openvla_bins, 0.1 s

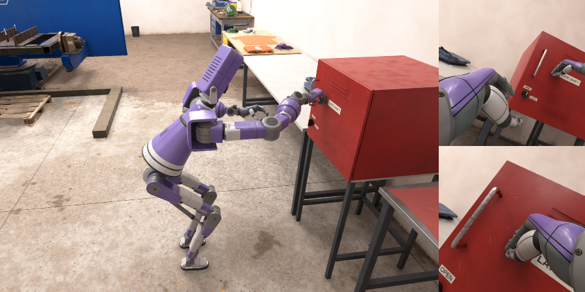R 590 -257 1819, 63 43 64, 61 -79 -7, 0, tips 15 41 124, 21 51 126, 4 49 125, -12 49 121. L 289 -198 2050, 69 59 -42, -71 65 -27, 47, tips 15 -16 124, 21 -78 125, 4 -78 125, -12 -78 122. Base. Camera 1742, 0 -87 -50

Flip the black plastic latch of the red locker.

128 128 128 128 128 128 0 128 128 128 128 128 128 128 128 128 128 128 128 136 128 123 110 131 121 123 128 128 128 128 128 128 128 128 128 128 128 128 128 128 128
